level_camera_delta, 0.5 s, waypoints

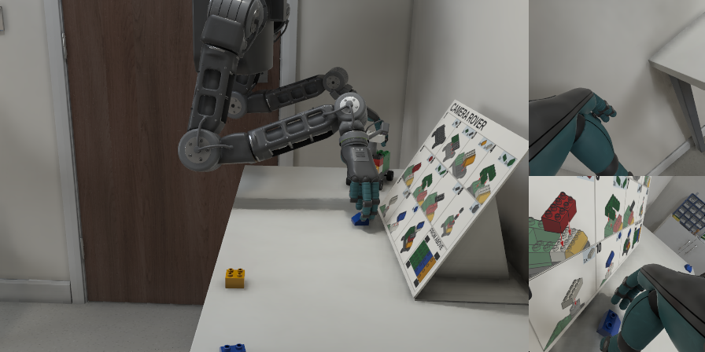R 222 417 1144, -1 100 0, 10 0 -99, 49, tips 15 15 124, 24 78 126, 7 79 125, -10 40 66. L 332 408 1757, 1 100 0, -98 1 18, 96, tips 15 12 123, 21 -106 124, 4 -106 125, -13 -107 122. Base. Camera 449, 0 29 96, 100 -1 0

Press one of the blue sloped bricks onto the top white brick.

R499510500500500500501t500499500m500501500r500500500 L500500500 B500500500
